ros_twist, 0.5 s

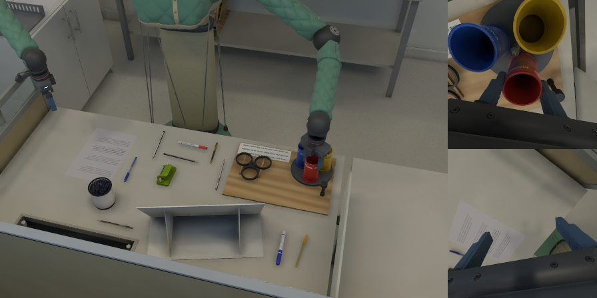R 563 -423 221, 0 0 -100, -78 -63 0, 110. L 654 687 107, 1 0 -100, 58 81 0, 56. Base. Camera 1947 601 1519, -67 -14 -72, -17 98 -3

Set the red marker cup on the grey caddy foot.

right_twist: {linear: {x: 0.000, y: -0.001, z: 0.000}, angular: {x: 0.00, y: 0.00, z: 0.00}}
right_gripper: {position: 0.110}
left_twist: {linear: {x: -0.001, y: 0.001, z: -0.012}, angular: {x: 0.00, y: 0.00, z: 0.00}}
left_gripper: {position: 0.074}
cmd_vel: {linear: {x: 0.000, y: 0.000}, angular: {z: 0.000}}
